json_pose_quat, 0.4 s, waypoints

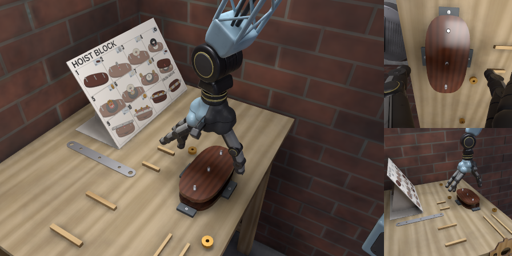R 573 185 106, 1 0 -100, 96 29 1, 152, tips 0 -89 176, 30 125 157, 0 88 179, -30 124 157. Camera 160 645 688, 56 -54 -63, -68 -73 2
{"arm": {"position": [0.573, 0.185, 0.106], "rotation": [0.003, 0.597, 0.802, 0.004], "gripper": 0.152, "thumb": [0.000, -0.089, 0.176], "index": [0.030, 0.125, 0.157], "middle": [0.000, 0.088, 0.179], "ring": [-0.030, 0.124, 0.157]}}

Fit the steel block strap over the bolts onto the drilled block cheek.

{"arm": {"position": [0.574, 0.189, 0.114], "gripper": 0.124, "thumb": [0.000, -0.074, 0.176], "index": [0.030, 0.124, 0.158], "middle": [0.000, 0.071, 0.178], "ring": [-0.030, 0.125, 0.157]}}
